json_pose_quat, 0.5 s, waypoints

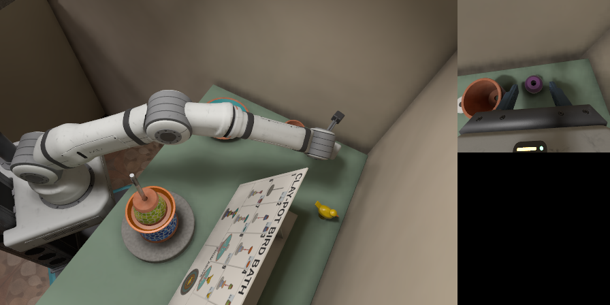R 836 -189 41, 49 34 -80, 57 -82 0, 65. Base. Camera 341 -541 859, 22 45 -86, 92 -39 3
{"arm": {"position": [0.836, -0.189, 0.041], "rotation": [0.096, -0.906, -0.282, -0.301], "gripper": 0.065}, "base": [0.000, 0.000, 0.000]}

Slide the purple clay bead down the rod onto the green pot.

{"arm": {"position": [0.849, -0.180, 0.019], "rotation": [0.096, -0.905, -0.282, -0.305], "gripper": 0.053}}
